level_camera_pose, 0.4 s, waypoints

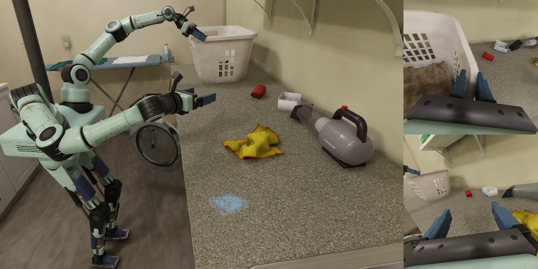R -14 301 868, 66 9 74, 75 0 -66, 92. L 3 190 1458, 80 56 -21, -26 2 -97, 24. Camera 1365, -2 47 88, 100 4 0
R497575467566509574575500434092 L501547615580556479474502403024

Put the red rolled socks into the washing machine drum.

L501547613579556477472500404000
